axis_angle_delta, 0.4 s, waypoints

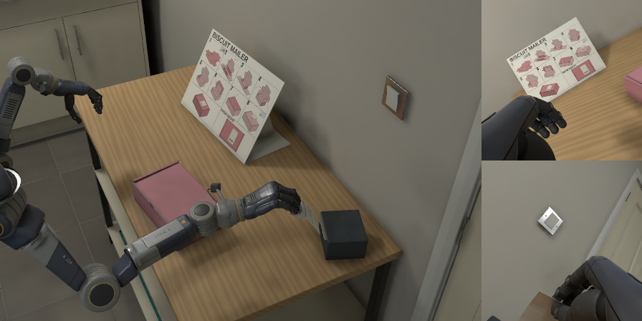R 703 -479 1019, 76 -43 -49, 43 -24 87, 0, tips 15 42 124, 21 52 126, 4 52 124, -12 46 121, -28 49 110. L 497 199 1023, 15 -20 -97, -97 15 -18, 50, tips 15 -14 124, 21 -80 125, 4 -79 126, -13 -80 121, -28 -82 109. Base. Camera -112 -1211 2092, 50 57 -65, 75 -66 0

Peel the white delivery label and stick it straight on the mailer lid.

right position: 0.3 -0.2 -0.3; rotation: 0.71 0.71 0.00 0.2; thumb: 0.3 1.4 -0.5; index: -0.1 -1.0 -0.4; middle: 0.1 -0.4 -0.2; ring: 0.0 0.0 0.0; little: 0.0 0.0 0.0
left position: 0.2 -0.2 -0.1; rotation: 0.49 0.86 -0.15 0.3; gripper: 5.0; thumb: 0.0 -0.1 0.0; index: 0.0 0.0 0.0; middle: 0.0 0.0 0.0; ring: 0.0 0.0 0.0; little: 0.0 0.0 0.0
base: 0.2 -0.1 0.0
